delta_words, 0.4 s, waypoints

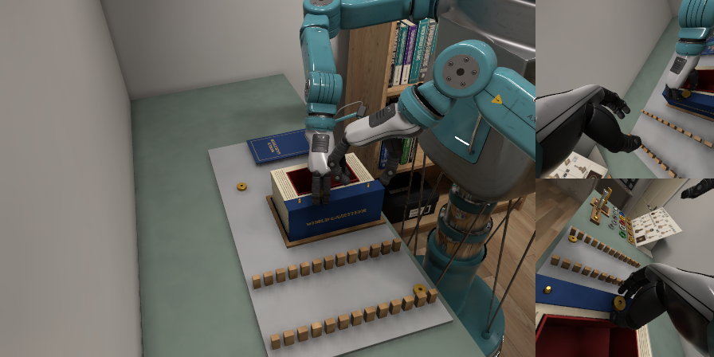R 87 620 698, 0 100 1, -20 1 -98, 35, tips 15 21 124, 24 71 125, 6 71 125. L 133 437 526, 0 100 0, 99 0 -16, 46, tips 15 -16 124, 24 -77 125, 7 -77 125. Base. Camera 748, -3 64 77, 100 5 0

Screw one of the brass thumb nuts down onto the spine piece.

R right 0 ccw 30 open 1t500500500i500500500m500500500 L right 0 close 1t500500500i500500500m500500500
